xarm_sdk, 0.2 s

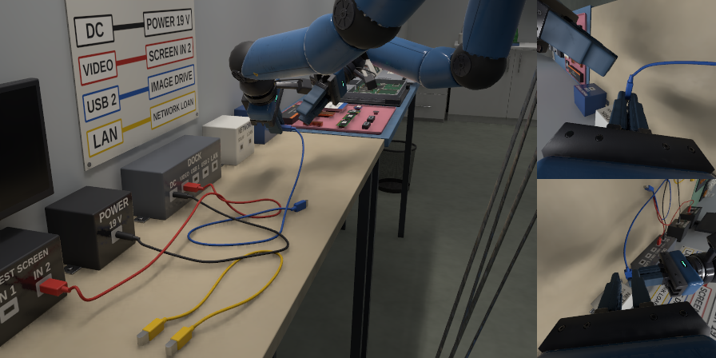R 473 -313 124, 43 63 -64, 0 71 70, 21. L 529 -277 102, -1 -71 -71, 0 71 -71, 8. Base. Camera 164 863 389, 30 -90 -33, -95 -32 0
right.set_servo_cartesian([472.7, -312.8, 124.3, 132.3, 17.8, 161.3])
right.set_gripper_position(188)
left.set_servo_cartesian([528.8, -276.6, 101.6, -134.9, -0.5, 179.5])
left.set_gripper_position(70)
base.move(0.0, 0.0, 0.0)

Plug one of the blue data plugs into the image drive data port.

right.set_servo_cartesian([477.5, -305.0, 117.8, 132.0, 18.2, 160.7])
left.set_servo_cartesian([528.8, -276.6, 101.7, -134.9, -0.5, 179.5])
left.set_gripper_position(0)
base.move(0.2, 0.0, 0.0)
